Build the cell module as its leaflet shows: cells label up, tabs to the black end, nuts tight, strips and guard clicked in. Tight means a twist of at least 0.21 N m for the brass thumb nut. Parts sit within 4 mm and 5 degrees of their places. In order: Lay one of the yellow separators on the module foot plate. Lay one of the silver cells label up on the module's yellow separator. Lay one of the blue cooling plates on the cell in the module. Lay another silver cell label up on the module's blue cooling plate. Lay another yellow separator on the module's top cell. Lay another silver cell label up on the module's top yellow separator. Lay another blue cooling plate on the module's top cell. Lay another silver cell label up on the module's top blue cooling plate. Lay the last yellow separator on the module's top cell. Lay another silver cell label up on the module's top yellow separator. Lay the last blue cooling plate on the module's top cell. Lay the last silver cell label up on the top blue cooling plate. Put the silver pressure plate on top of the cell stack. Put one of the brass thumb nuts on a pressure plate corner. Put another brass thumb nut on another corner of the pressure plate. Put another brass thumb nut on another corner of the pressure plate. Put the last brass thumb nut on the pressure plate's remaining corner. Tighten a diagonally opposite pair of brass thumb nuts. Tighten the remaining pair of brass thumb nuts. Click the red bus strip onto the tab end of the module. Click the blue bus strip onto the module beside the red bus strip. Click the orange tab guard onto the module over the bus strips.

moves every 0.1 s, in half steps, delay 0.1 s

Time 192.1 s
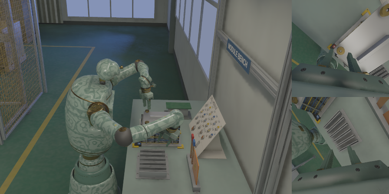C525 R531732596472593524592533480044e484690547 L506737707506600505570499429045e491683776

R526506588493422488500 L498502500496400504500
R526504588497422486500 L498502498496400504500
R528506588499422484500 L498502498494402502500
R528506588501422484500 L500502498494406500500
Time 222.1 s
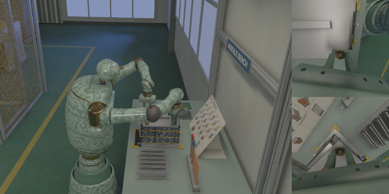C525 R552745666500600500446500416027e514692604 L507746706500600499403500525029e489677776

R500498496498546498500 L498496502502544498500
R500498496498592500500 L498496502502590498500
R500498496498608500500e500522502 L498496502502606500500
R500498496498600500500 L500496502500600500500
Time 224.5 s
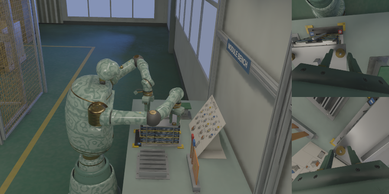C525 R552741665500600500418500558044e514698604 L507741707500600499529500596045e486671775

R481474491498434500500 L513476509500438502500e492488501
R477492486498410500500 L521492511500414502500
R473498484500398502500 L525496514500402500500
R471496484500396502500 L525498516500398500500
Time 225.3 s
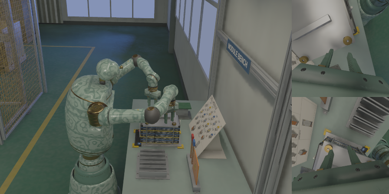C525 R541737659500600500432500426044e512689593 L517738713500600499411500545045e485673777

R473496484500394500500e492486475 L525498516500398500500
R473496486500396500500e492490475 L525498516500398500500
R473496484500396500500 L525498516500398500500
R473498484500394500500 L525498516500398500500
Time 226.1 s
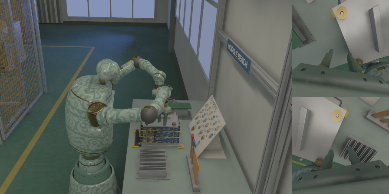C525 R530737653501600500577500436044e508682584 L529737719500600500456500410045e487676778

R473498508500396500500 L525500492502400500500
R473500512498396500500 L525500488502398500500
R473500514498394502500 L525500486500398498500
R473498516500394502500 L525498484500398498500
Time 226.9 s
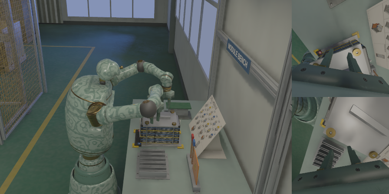C525 R518737659501600500560500580044e507675588 L541737713499600501590501456045e495681768

R473500516500394502500 L523500483500398498500
R473500516500396500500 L525500484498398500500
R473500514500396500500 L525502484498398500500
R475500514500396502500 L525500484500400498500
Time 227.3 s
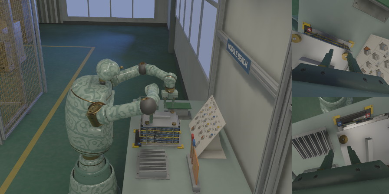C525 R512737662501600500483500599044e507673591 L547738709499600500595501533045e498684763

R475500514500400502500 L523500483500404500500e512506475
R477500515500414500500 L521500487500418500500
R481500511500432500500 L515500491500436498500
R488500505500458500500 L508500495500460498500
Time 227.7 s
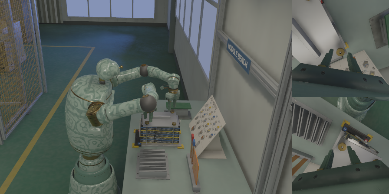C525 R508738665500600500426500568044e507671594 L551738706500600500557500582045e501685758

L502498498500482500500
hold
R500498502500500500500
hold
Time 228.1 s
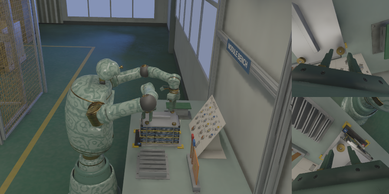C525 R507737665500600500422500562044e507670594 L552738706500600500551500586045e501686758

R498500500
R498506500 L500506500
R498520500 L500520500
R498530502 L500532500
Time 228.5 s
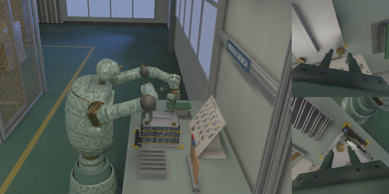C525 R507740666500600500422500562044e507672595 L552740706500600500551500586045e501687758

R500534502 L500534500
R498524502 L500524500
R498510500 L498510500
hold
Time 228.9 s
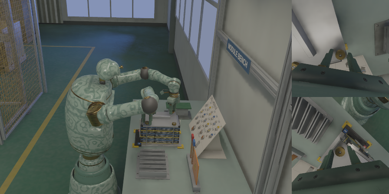C525 R507745666500600500422500562044e509674595 L552745706499600500551500586045e502690758

hold
L500500500
R498500500500526500460 L500500500500528500460
R498500500500574500460 L498498500500574500460
R498498500500606500468 L498498500500606500464
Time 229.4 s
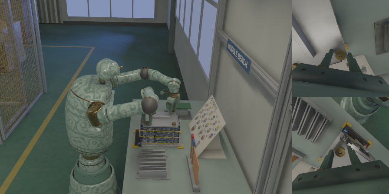C525 R507745666500600500433500574028e509675595 L552746706499600500565500576029e502689758

R498498502500616500500e506522494 L498498500500616500500
R498498502500618498500 L498498500500616500500
R498498502500618498500 L498498500500616500500
R498498502502618500500 L498498500500618500500
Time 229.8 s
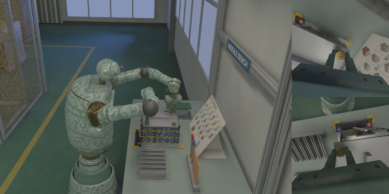C525 R507745666500600499514501599027e510679595 L552746706500600500600500500029e501686758

R498498502502616500500 L498498500500618500500
R498498502500616498500 L500498500500618500500
R498498502500618498500 L500498500500618500500
R498498502502618498500 L500498500500616500500
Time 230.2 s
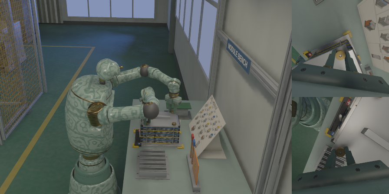C525 R507745666500600499586500551027e511683594 L552746706500600500562501421029e501684757

R498498502502616498500 L500498500500618498500
R498498502500616498500e506532500 L500496500500618498500
R498498502500618498500 L500496500500616500500
R498498502500618498500 L500496500500616500500
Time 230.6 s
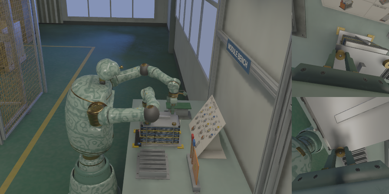C525 R507745666500600500593500464027e512690594 L552746706500600500477500403029e501682757

R498498502500616498500 L500496500500616498500
R498498502500616498500 L500496500500618498500
R498498502500616498500 L500496500500618500500
R498498502500618498500 L500496498500618500500
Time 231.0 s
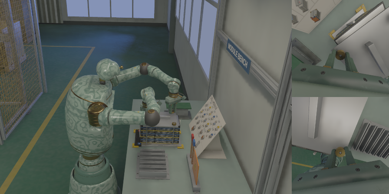C525 R507745666500600500531500405027e513696594 L552746706500600500410500457029e501680756

R498498502500618498500 L498496498500616498500
R498496502500616498500 L498496498500616500500
R498496502500616500500e501538508 L498496498500618500500
R498496502500618500500 L498496498500618500500
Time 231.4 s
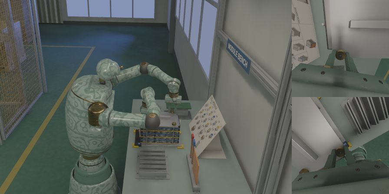C525 R507745666500600500445500416027e513703595 L552746706500600501410500543029e500679756

R498496502500618500500 L498496500500618500500
R498496502500618500500e500522506 L498496500500618500500
R498496502500616498500 L498496500500616500500
R498496502500590498500 L498496498500590500500
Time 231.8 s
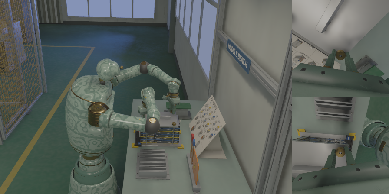C525 R507745666500600499400500491027e513709596 L552746706500600500478500598029e500678756

R498496502500544500500 L498496500500544500500
hold
hold
hold
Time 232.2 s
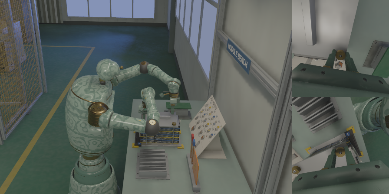C525 R507745666500600499402500522027e513710597 L552746706500600500508500600029e500678756

hold
L498494500
hold
L496492500
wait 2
R498496502500450500511 L496492500500450500510
R498496502500400500500 L496492500500400500509
R498498500500384500500 L496492500500384500500
R498498498502382500500 L496492500500382500500
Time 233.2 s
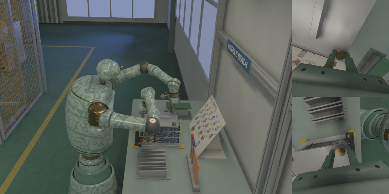C525 R507745666500600499403500474038e513705596 L552746706500600500461500592029e500678756

R498498498502382500500 L496492500498382500500
R498498500500382500500 L498498500500382500500
R500498500500384500500 L500502500500384500500
R500498500500384500500 L500500500500382500500
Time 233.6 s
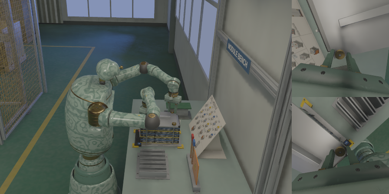C525 R507745666500600500461500408038e513697594 L552745706500600500404500527038e500679756

R498498500500384500500 L498500500500382500500
R498498500500384500500 L498500500500384500500
R500498500500384500500 L498500502500384500500
R500498500500384500500 L500498502500384498500
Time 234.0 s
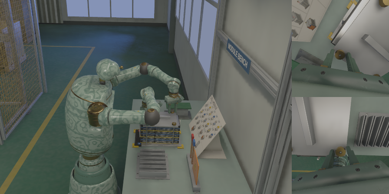C525 R507745666501600500547499412038e512690594 L552745706500600500419500441038e501681757

R498498500500384500500e496480498 L498498500500384498500
R498498500500382502500 L498498500500382500500
R498498500500382502500 L498498500498382500500
R500500500500384500500 L500500500500384500500
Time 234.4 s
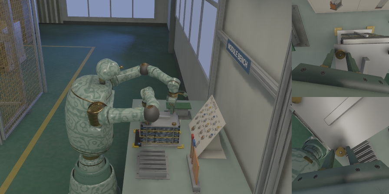C525 R507745666500600500598500482038e511685594 L552745706500600500495500400038e501682757

R500500500500384500500 L500500500500382500500
R498498500500382500500 L498498498500382500500
R498498500500382500500 L498498500500382500500
R498498500500384500500 L498498500500384500500
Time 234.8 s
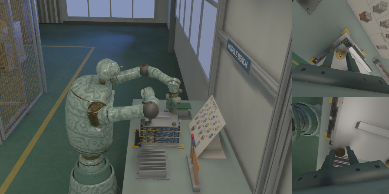C525 R507745666501600500575500566038e510680594 L552745706500600500575500434038e501685758

R500498500500384502500 L498500500500384500500
R500498500500384502500 L500500500500384500500
R498498500500382500500 L498498500500382500500
R498498500500382500500 L498498500500382500500
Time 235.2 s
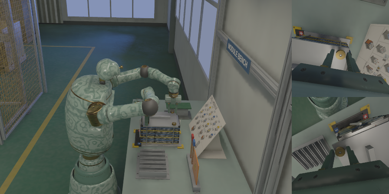C525 R507745666500600500496500600038e509676595 L552745706500600500599500517038e501688758

R498500500500384500500 L498500500500384500500
R500500500500392500500 L500498500498392500500
R500498500498432500500 L500498500498432500500
R498498500498476500500 L498500500500476500500e498494502
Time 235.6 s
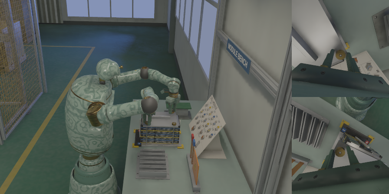C525 R507745666500600500424500565038e508673596 L552745706500600500555500584038e502690759

L498500500
hold
R500498500500510500462 L500498500500510500462
R500498500500550500500 L498498500500550500500
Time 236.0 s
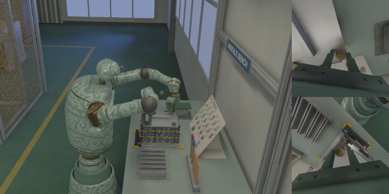C525 R507745666500600499422500562038e508673596 L552745706500600500551500586038e502689759

R498500500500594500500 L498498500500594500500
R498500500502614498500e506524494 L498498500500614500500
R498500500500616498500 L498498500500616500500
R498500502500618500500 L498498500500618500500
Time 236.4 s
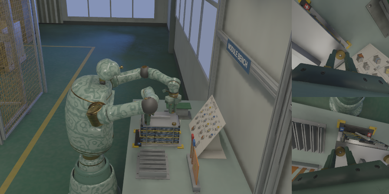C525 R507745666500600500480500598029e509677595 L552745706500600500595500533027e501687758

R498500502502618500500 L498498500500618498500
R498500502502616500500 L498498498500618498500
R498498502500616500500 L498498498500618500500
R498498502500616498500 L498498498500616500500
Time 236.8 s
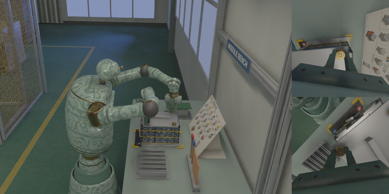C525 R507745666500600500564500577029e510680594 L552745706500600500584500446027e501684757

R498498502500618498500 L496498500500616498500
R498498502502618498500 L496498500500618500500
R498498502502618498500 L496498500500618500500
R498498500500616500500 L496498500500616500500
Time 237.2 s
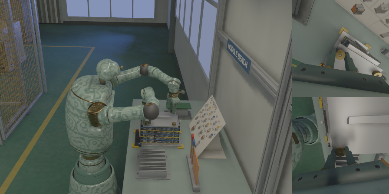C525 R507745666500600500600500497027e511685594 L552745706500600500510500401027e501682757

R498498500500618500500 L496498500500616500500
R498498500500618498500e504530498 L496498500500618500500
R498498500500618498500 L496496500500618500500
R498498502500616498500 L496496500500618500500
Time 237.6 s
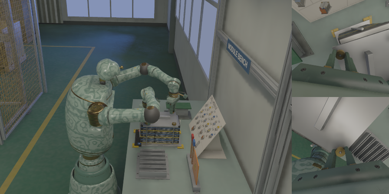C525 R507745666500600500560500420027e512691594 L552745706500600500429500430027e500680757

R498498502500618498500 L498496500500618500500
R498498502500616500500 L498496500500616498500
R498498502500618500500 L498496500500618498500
R498498502500618498500 L498496500500618500500
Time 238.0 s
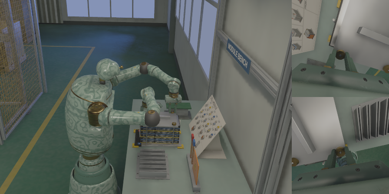C525 R507745666500600500475500403027e513697594 L552745706500600500401500512027e500679756

R498498502500616500500e502538506 L498496500500616500500
R498498502500616500500 L498496500500616498500
R498498502500618500500 L498496500500618498500
R498498502500618498500 L498496500500618500500
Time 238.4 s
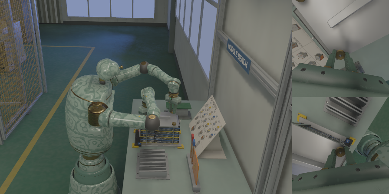C525 R507745666500600499409500459027e513704596 L552745706500600500447500585027e500678756

R498498502500608498500 L498496500500610500500
R498498502502566500500 L498496500500568500500
R498498502502522500500
hold
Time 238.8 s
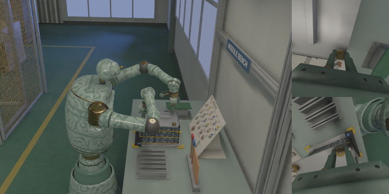C525 R507745666500600499402500521027e513709596 L552745706500600500508500600027e500677755

L498496500500500500500
R498498502500490500511 L498496500500492500511
R498498502500450500500 L498496500500450500500
R498498502502406500500 L498496500500406500500
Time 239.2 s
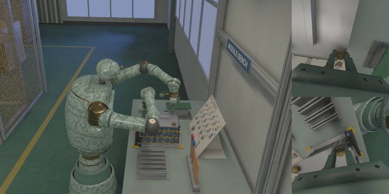C525 R507745666500600499401500514038e513707596 L552745706500600500500500600038e500677756

R498498500502386500500 L498500500500388500500
R498498498500382500500 L498500500500384500500
R498500500500382500500e500472496 L498498500500382500500
R500500500500384500500 L500498500500382500500
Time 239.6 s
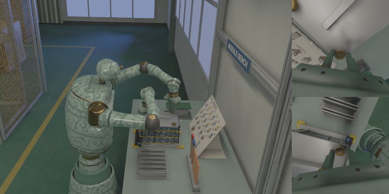C525 R507745666501600500425500434038e513700595 L552745706500600500425500566038e500678756

R500498500500384500500 L500500500500382500500
R500498500500382500500 L498500500500382500500
R498498500500382500500 L498498500500382498500
R498498500500384502500 L498498500500384498500
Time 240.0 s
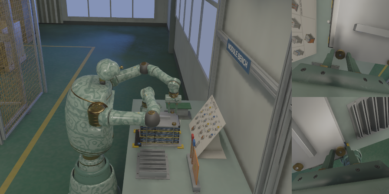C525 R507745666501600500505500400038e512693594 L552745706500600500402500482038e500680756

R500498500500384502500 L498500500498384500500
R500498500500384500500 L500500500498384500500
R498498500500384500500 L500498500500384500500
R498498500500384500500 L498498500500382500500
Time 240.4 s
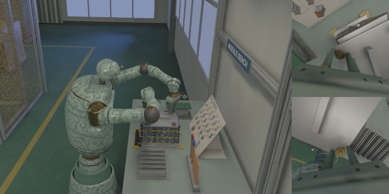C525 R507745666501600500581499441038e512686594 L552745706500600500452500412038e501681757

R500498500502382500500e496486498 L498498500500382500500
R500498500500382500500 L498498500500384500500
R498500498500384502500 L500500500500384500500
R498500500500384502500 L498500500500384500500
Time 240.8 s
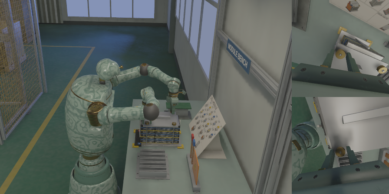C525 R507745666501600500596499527038e511682594 L552745706500600500539500408038e501683757

R500498500500384500500 L498498500500382500500
R500498500500382500500 L498498500500382500500
R498498500500382500500 L498498500500382500500
R498498500500384500500 L498500500500382500500
